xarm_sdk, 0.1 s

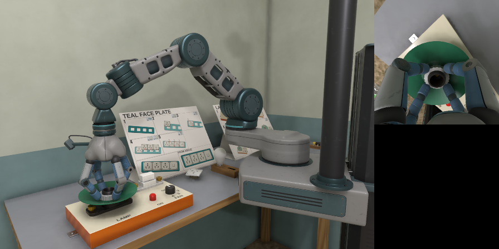R 479 326 88, 0 0 -100, -29 -96 0, 48, tips 0 -34 155, 34 0 156, 0 34 156, -33 0 156. Base. Camera -26 831 374, 45 -88 -15, -89 -45 -2
arm.set_servo_cartesian([479.2, 326.3, 87.8, 179.8, 0.1, -17.1])
arm.set_gripper_position(257)
arm.move_thumb(0.0, -33.6, 154.7)
arm.move_index(33.9, 0.0, 156.1)
arm.move_middle(0.0, 33.8, 156.1)
arm.move_ring(-33.5, 0.0, 155.7)
base.move(0.0, 0.0, 0.0)

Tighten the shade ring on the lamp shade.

arm.set_servo_cartesian([478.8, 327.2, 88.4, 179.8, 0.1, -14.1])
arm.set_gripper_position(193)
arm.move_thumb(0.0, -34.6, 154.8)
arm.move_index(34.9, 0.0, 156.0)
arm.move_middle(0.0, 34.8, 156.1)
arm.move_ring(-34.5, 0.0, 155.7)
base.move(0.1, 0.0, 0.0)
